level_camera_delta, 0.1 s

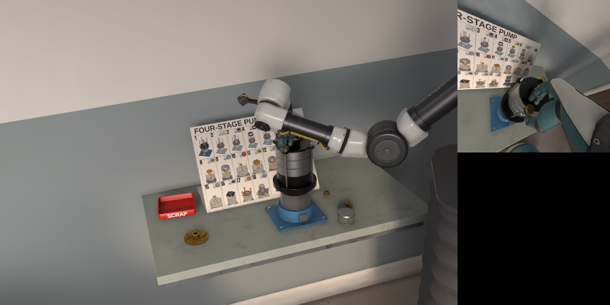R 115 595 1288, 0 100 2, 43 -1 90, 30, tips 15 24 124, 24 69 125, 7 69 125, -10 40 66, -22 39 60. Base. Camera 880, -4 43 90, 100 9 0

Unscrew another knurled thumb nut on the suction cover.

R500506499499501500488t501513497i499495499m499495499r500500500l501500499
